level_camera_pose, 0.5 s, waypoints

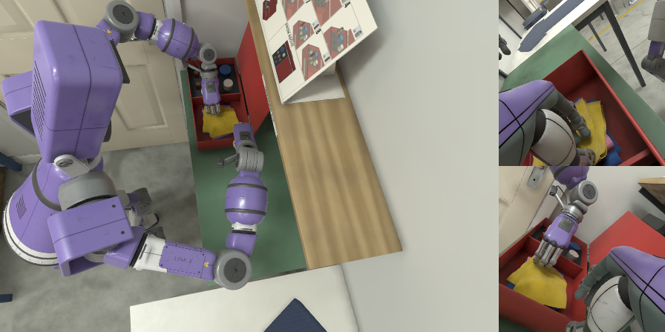R 61 951 460, -1 97 24, -6 -24 97, 29, tips 15 25 124, 21 69 125, 4 68 125, -13 69 122. L -49 1064 650, 3 100 -1, -20 2 98, 13, tips 15 -33 124, 21 -61 125, 4 -60 125, -13 -61 121. Base. Camera 1113, 10 93 36, 99 -11 0
R515738365499597524494476597029t500500500i500500500m500500500r500500500 L488766413503600499480502598013t500500500i500500500m500500500r500500500 B500500500

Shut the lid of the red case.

L487769413503600499479502598000t501490498i500504500m500503499r500506500
